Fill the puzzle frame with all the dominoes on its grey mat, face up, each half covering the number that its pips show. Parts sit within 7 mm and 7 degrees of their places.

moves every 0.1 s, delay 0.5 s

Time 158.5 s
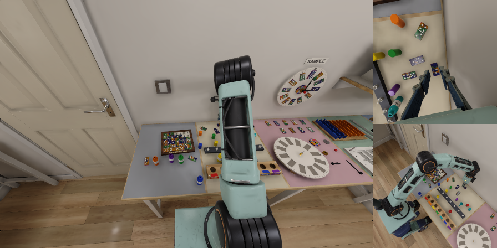C545 R560648408501600506483494598031e531538332 E497545

hold
hold
R499505500
R499510499
R499512499
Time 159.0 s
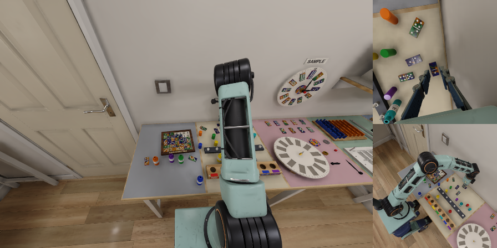C545 R561650409502600508484493598031e531538332 E497545

R500511500
R500508500
R500505500
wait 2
R500500500500500500490
hold
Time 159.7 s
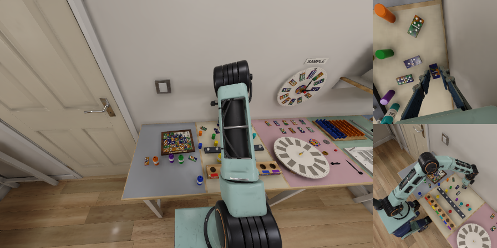C545 R560654409502600508484493598031e531540334 E497545

hold
hold
hold
R500500500500500500497
hold
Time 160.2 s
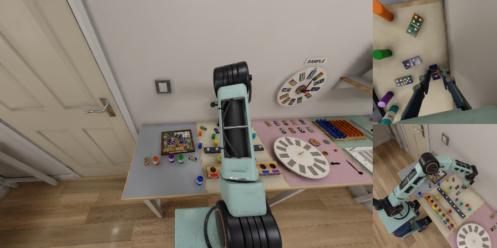C545 R560656409502600507484493598026e531541334 E497545

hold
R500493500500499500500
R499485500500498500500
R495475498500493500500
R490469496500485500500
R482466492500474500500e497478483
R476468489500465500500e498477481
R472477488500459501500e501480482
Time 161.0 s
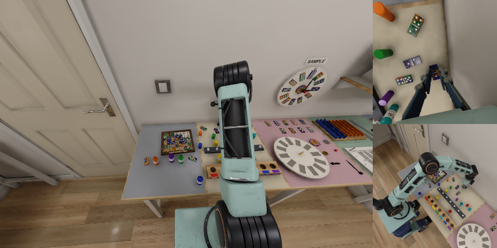C545 R560653409502600508483493598023e531539333 E497545

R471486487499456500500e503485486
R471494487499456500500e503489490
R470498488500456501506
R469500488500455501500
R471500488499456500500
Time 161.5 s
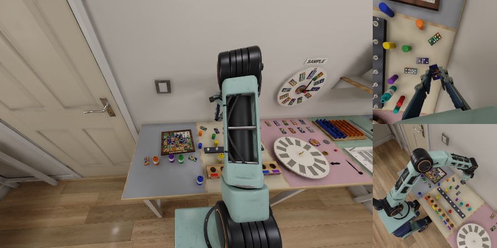C545 R549636404497600508434492575024e531527323 E497545

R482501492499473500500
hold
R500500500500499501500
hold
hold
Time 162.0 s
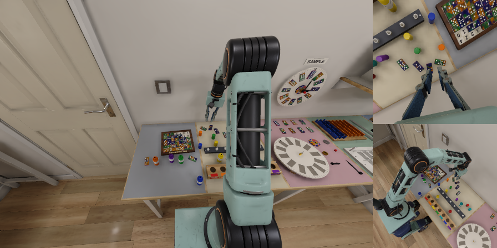C545 R533635397493600503400493501020e532523318 E497545

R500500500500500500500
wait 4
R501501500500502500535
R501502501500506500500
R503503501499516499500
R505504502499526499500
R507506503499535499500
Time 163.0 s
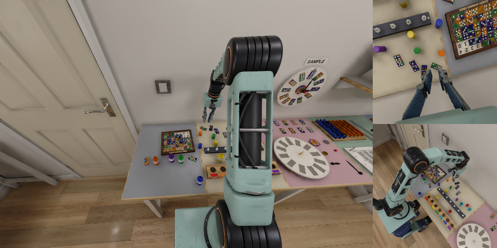C545 R532635396492600502401493493020e532523318 E497545

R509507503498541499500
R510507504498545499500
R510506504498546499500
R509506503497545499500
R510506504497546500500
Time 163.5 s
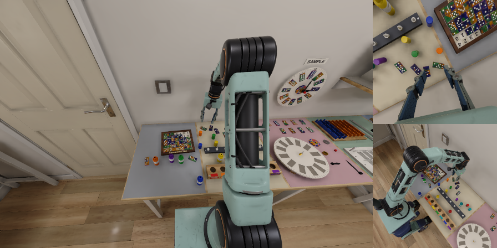C545 R534637397494600503405494530055e529524319 E497545

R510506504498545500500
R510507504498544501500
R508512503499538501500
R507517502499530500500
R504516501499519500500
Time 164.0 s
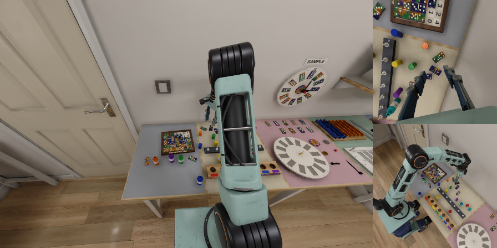C545 R539641399498600501461498592055e523529324 E497545

R502512501500509500500
R501508501501504500500
R500505500
hold
hold
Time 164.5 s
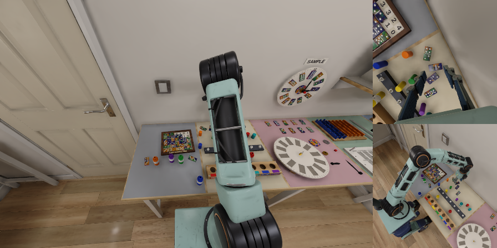C545 R543647401497600500523501597055e521535329 E497545

hold
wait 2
R500505500500499500500
R500511500
R500513500
R500511500
